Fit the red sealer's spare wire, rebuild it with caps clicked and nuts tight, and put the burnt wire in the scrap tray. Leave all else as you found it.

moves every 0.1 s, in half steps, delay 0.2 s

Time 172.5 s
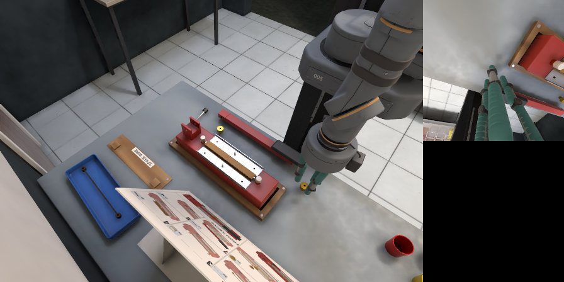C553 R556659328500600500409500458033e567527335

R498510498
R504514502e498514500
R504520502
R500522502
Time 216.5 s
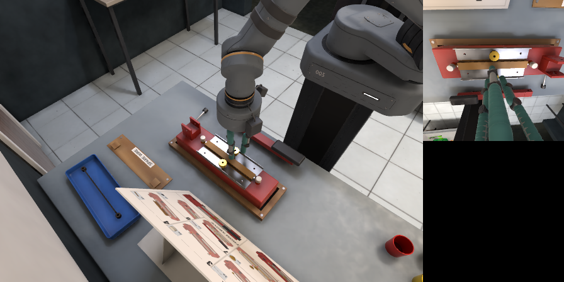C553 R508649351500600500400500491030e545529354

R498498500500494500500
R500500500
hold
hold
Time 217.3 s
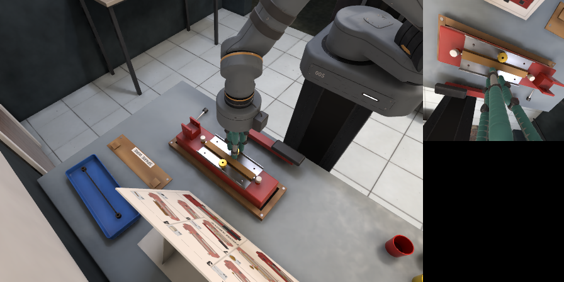C553 R508649351500600500406500467020e545529354

R500500500500614500500e502500502
R500500500502620500500
R500500500502620500500
R500500500502620500500e504500500
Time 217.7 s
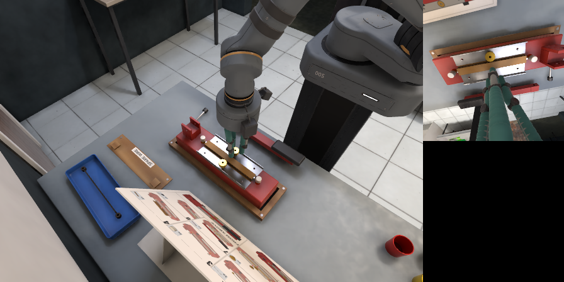C553 R508649351500600500409500541020e545529354

R500500500502620500500
R502500500502620500500
R502500500502620500500
R502500498502620500500
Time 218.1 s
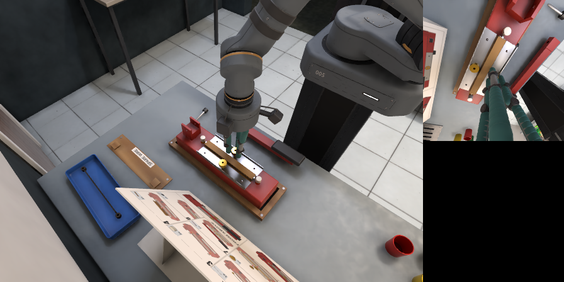C553 R508649351500600500465500594020e545529354

R500500498502620500500e508506501
R500500498500620500500
R500500498500620502500
R500500498502620500500
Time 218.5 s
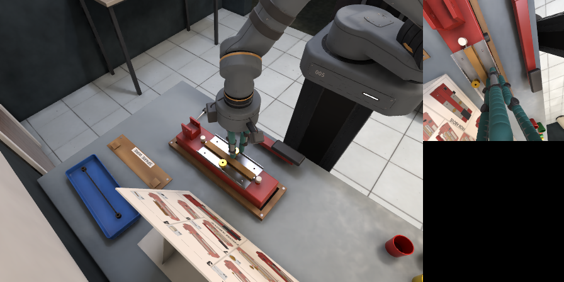C553 R508649352501600500551500586020e545529354

R500500498502622500500
R500500498502622500500
R500500498502620500500
R500500498502620500500e502500498
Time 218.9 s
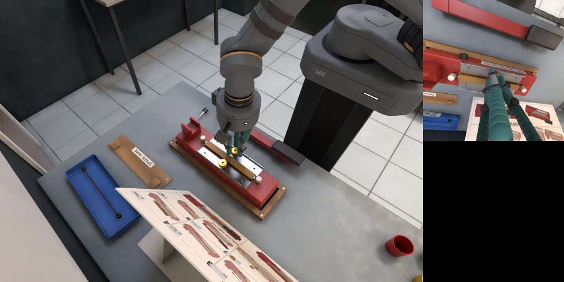C553 R508649352500600500599500514020e545529354

R500500498502620500500
R500500498502620500500
R500500498502620500500e506506501
R500500498502618500500
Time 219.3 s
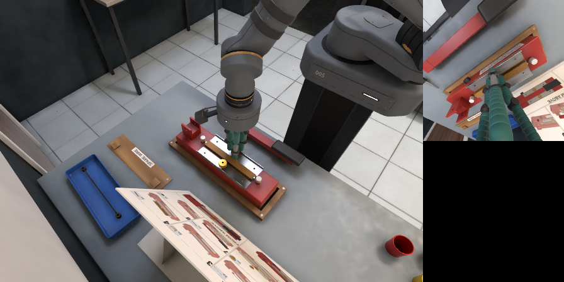C553 R508649352500600500573500432020e545529354

R500500500502580500500
R498500500500532500500
hold
hold
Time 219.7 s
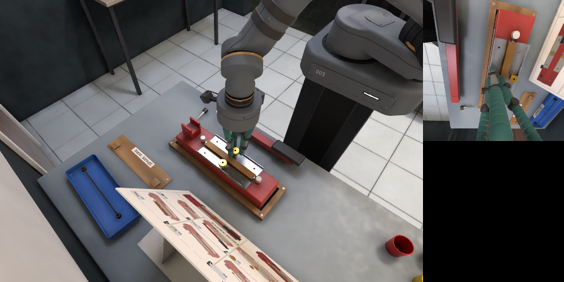C553 R508649351500600500512500401020e546529355

R500500500500500500510
R500500500500500500509
hold
hold
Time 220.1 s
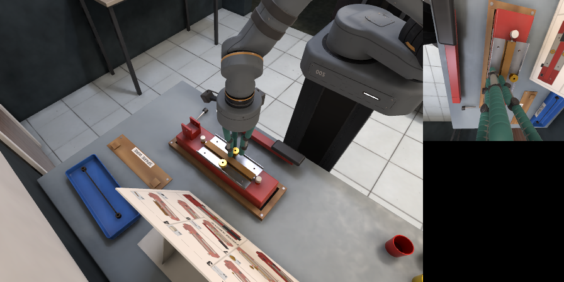C553 R508649351500600500512500401023e546530354

R500500500500482500500
R500500500500436500500
R500500500498398500500
R500500500498382500500
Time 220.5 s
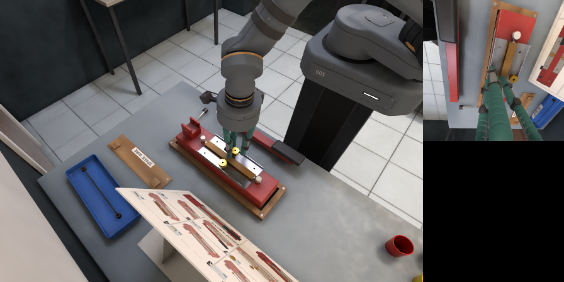C553 R508649351500600500532500405029e546529354

R500500500500380500500
R500498500500380500500e502500498
R500500500498380500500
R500500500498380500500
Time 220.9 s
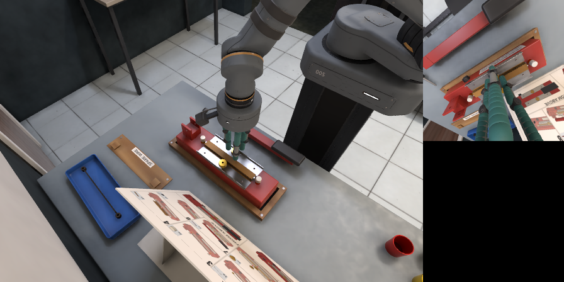C553 R508649351500600500589500455029e545529354

R500500500498382500500e502502502
R500500500500382498500
R502500500500380500500
R500500500498380500500
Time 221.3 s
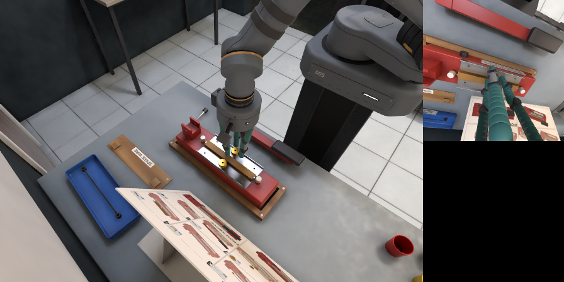C553 R508649351500600500591500541029e546529354

R500500500498380500500
R500500500498380500500e502504502
R500500500500380500500
R500500500500380500500
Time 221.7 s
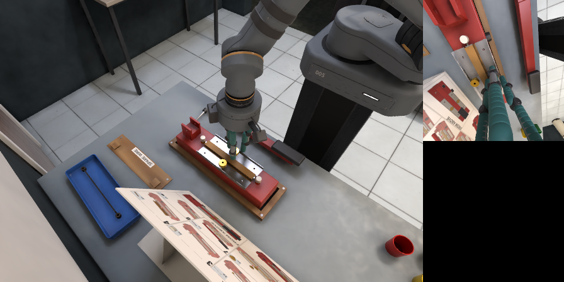C553 R508649351500600500525500597029e545529354

R500500500498380498500
R500500500498380498500e500502502
R500500500498380500500
R502500500500380500500
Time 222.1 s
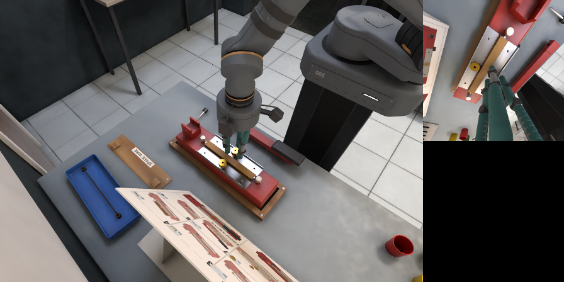C553 R508649351500600500441500580029e545529354

R500500500500382500500
R498500500498380500500
R500500500498398500482e502504502
R500500500500444500500
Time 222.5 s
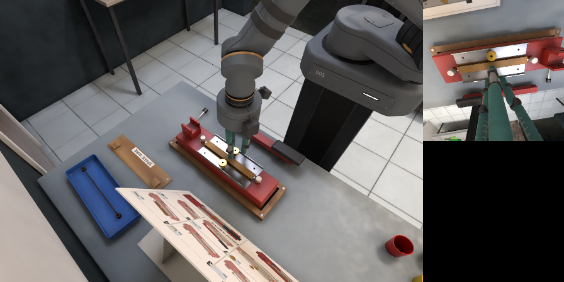C553 R508649351500600500400500505029e545529354

hold
hold
hold
R500500500500500500500
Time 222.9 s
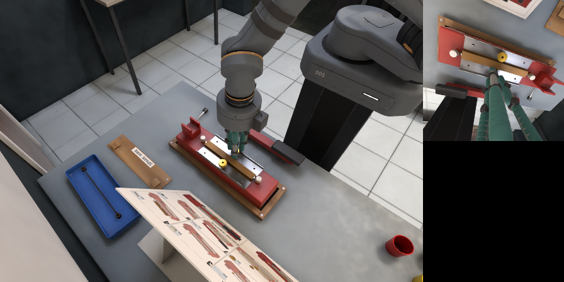C553 R508649351500600500405500469021e546529354

hold
hold
R500500500500518500500
R500500500500564500500
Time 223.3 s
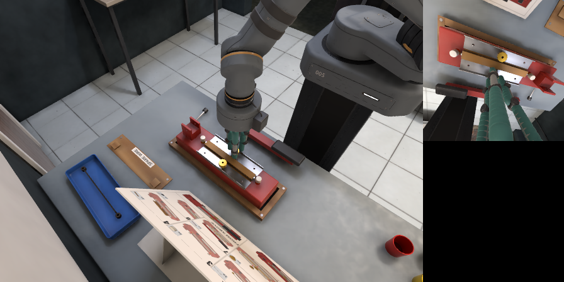C553 R508649351500600500405500469020e546529354

R500500500502604500500
R500500500502618500500
R500500500502620500500
R500500500500620500500e502502502
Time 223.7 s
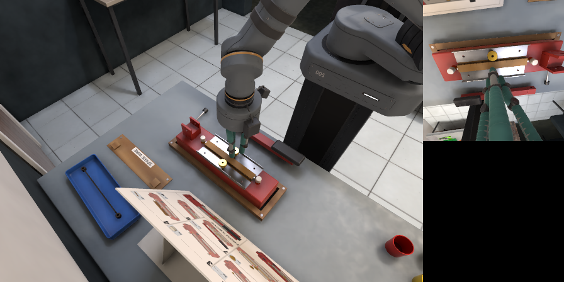C553 R508649351500600500402500522020e545529354

R500500500502620500500
R500500500502620500500
R500500500502620500500
R500500500502620500500e504502500
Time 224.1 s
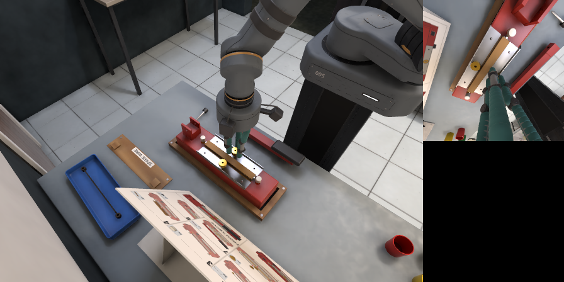C553 R508649351500600500456500590020e545529354

R500500500502620500500
R502500500502620500500
R502500500502620500500
R502500500502618500500
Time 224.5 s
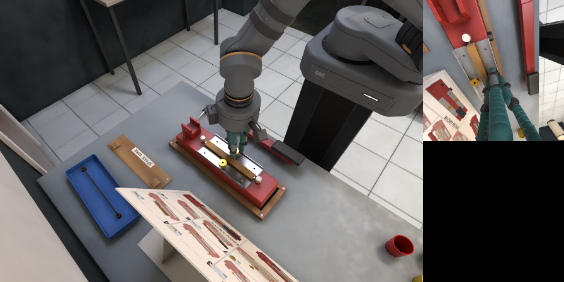C553 R508649351500600500542500591020e545529354

R502500500502620500500e506500501
R502500500502620500500
R502500500502620500500
R502500500502620500500
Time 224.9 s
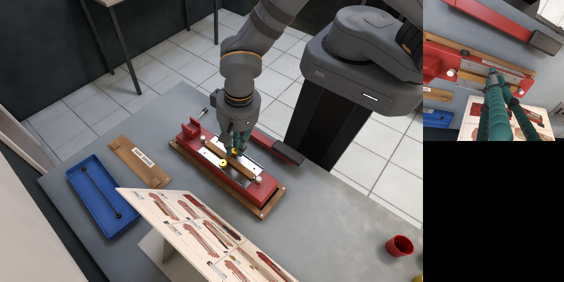C553 R508649351500600499597500524020e545529354

R502500498502620498500e502500498
R502500498502622498500
R500500500500476500500
hold
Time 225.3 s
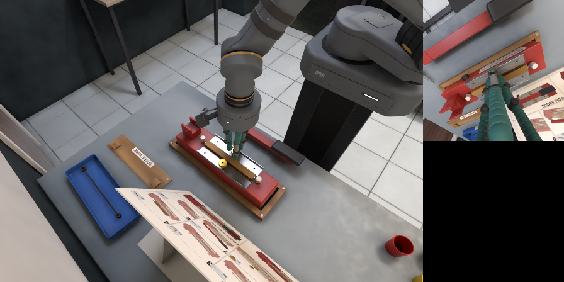C553 R508649352500600500581500441021e546529354

hold
hold
hold
R500500500500498500510
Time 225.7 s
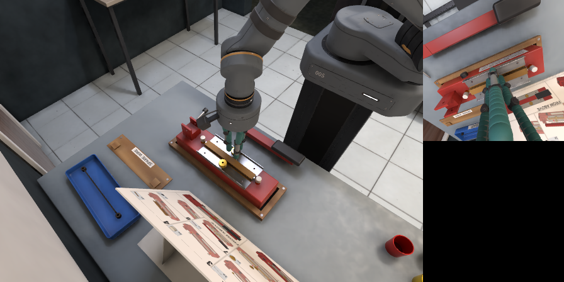C553 R508649351500600500591500459020e545529354

hold
hold
hold
R500496502
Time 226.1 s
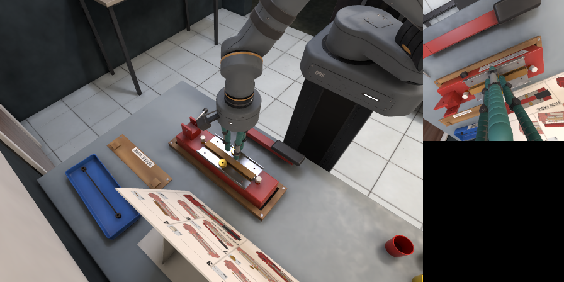C553 R508649351500600500591500460030e545529354

R502480504500498500500
R505466515500498500528
R513470546500494500500
R522488577498490500500
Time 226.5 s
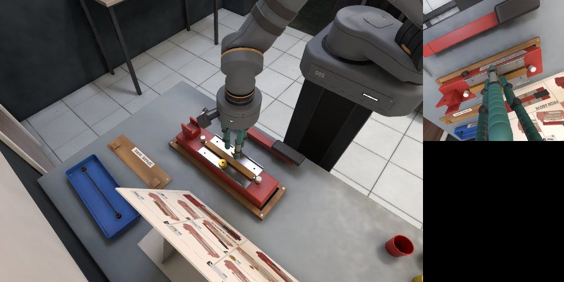C553 R508646352500600500592500461031e546528354

R528514599498486500500
R529534608500486500500e477504564
R527548593500486498500e456510560
R521552569500486498500e450516551
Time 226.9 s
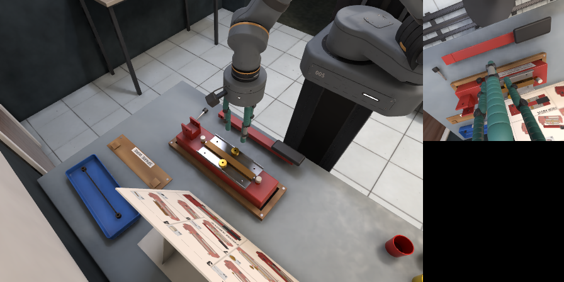C553 R514647372499600499595501469059e547524367

R512544539502490500500e460520532
R506532519502494500500e472518517
R501516506
hold
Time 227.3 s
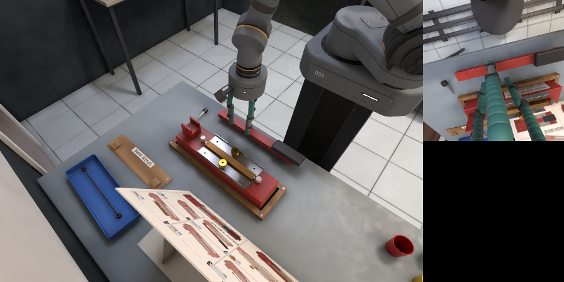C553 R517656383500600499597500476059e540527375

R500500500
hold
hold
R500508498500502500500
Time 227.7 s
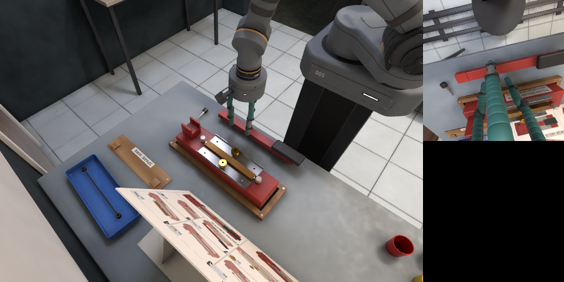C553 R517657383500600500597500477059e538528375

R500516498
R500520498
R502520498
R500516500
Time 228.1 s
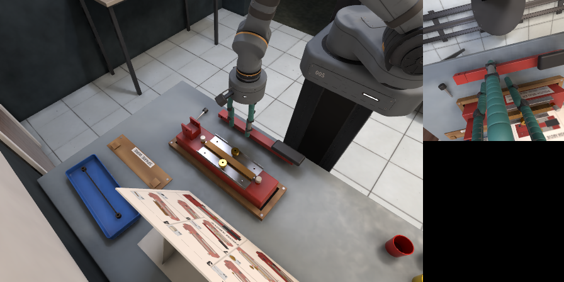C553 R517659383500600500597500476059e537529376

R500510500
R500506500
R500504500500502500471
hold
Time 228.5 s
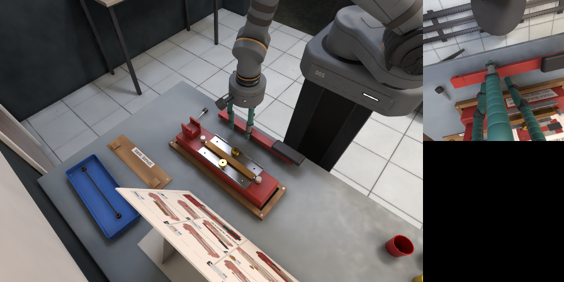C553 R518662383500600500597500476059e535532376

hold
hold
hold
hold
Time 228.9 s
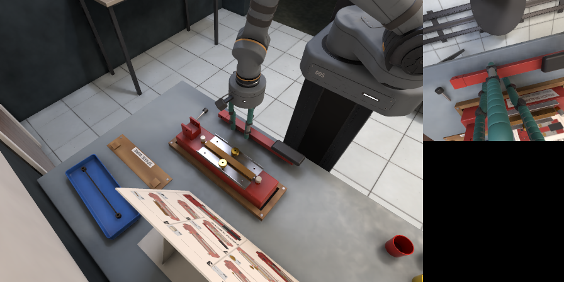C553 R517663383500600500597500475044e535533376

hold
hold
R500494500
R498478498
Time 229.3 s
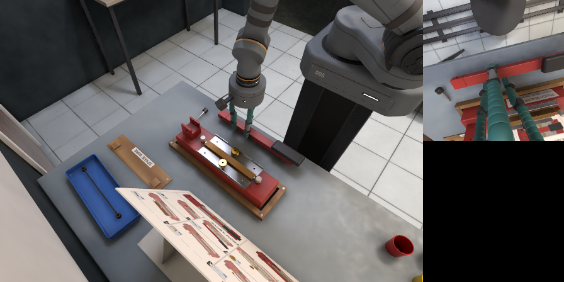C553 R518663383500600500597500476041e535533376

R493456491
R475430473498498500500
R456412455496498502500
R440410438493500505500
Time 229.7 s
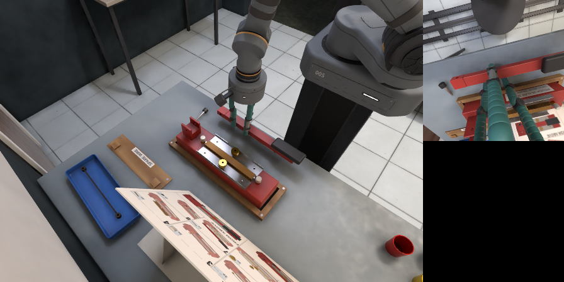C553 R516656381499600500597501475041e537529375

R431418429491500507500
R427432426491500507500
R429448426489500507500
R440476438491498507500e494508477
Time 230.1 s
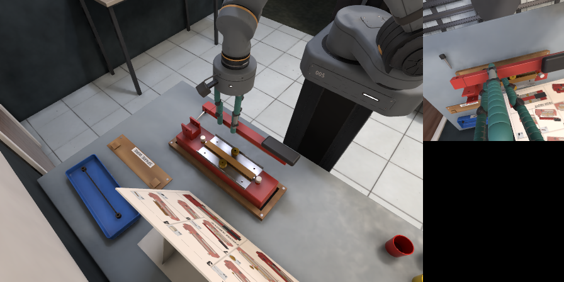C553 R503638368495600496597504476041e543518365

R455504453493498507500
R475522473
R489526489496500502500
R496518498
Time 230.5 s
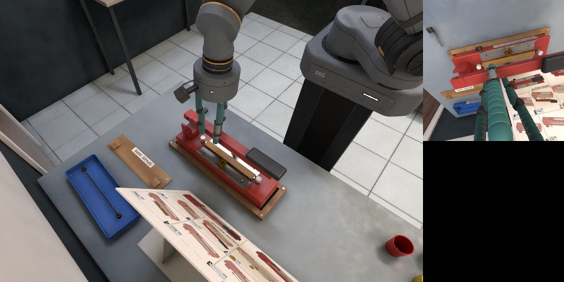C553 R492634356491599491597507476041e541519359

hold
hold
hold
hold
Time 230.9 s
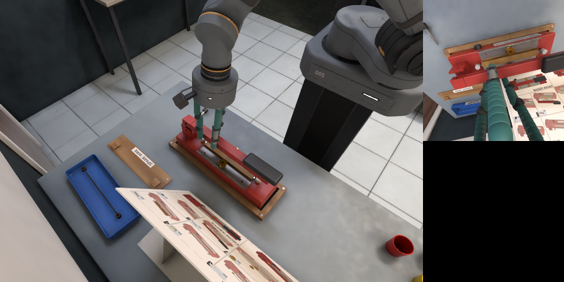C553 R491637355490599490597507476041e539522359

R504502502
R506506505498500498500
R506508505
R506508505
R504508500500500496500
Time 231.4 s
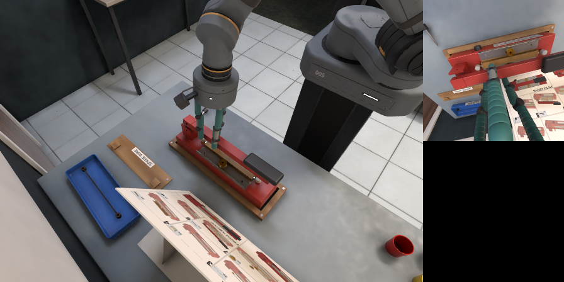C553 R492638356490599490597507476041e539522359

R502508498505500492500
R498508498509500491500
R496510498507500491500
R498510498507500493500
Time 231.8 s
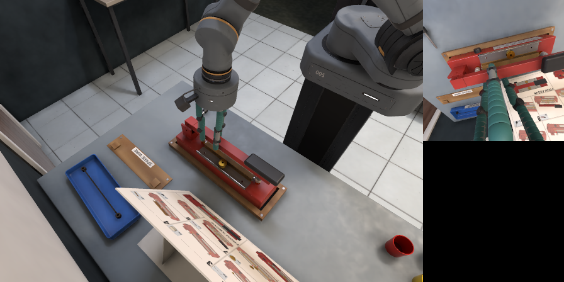C553 R492640356493599492597505476041e537523359

R498508500507500495500
R498508500504500496500
R500510500500500496500
R500510500500500496500
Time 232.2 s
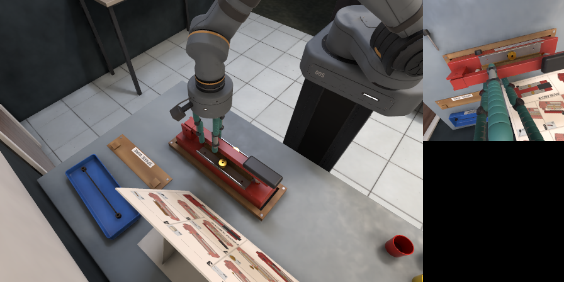C553 R492643356498600498597501476041e533525356

R500506500
hold
R502500498
hold
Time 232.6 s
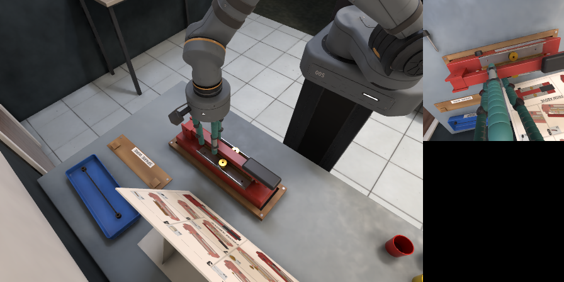C553 R491645356500600499597500476041e531527356

hold
R500502500500500500514
hold
hold
hold
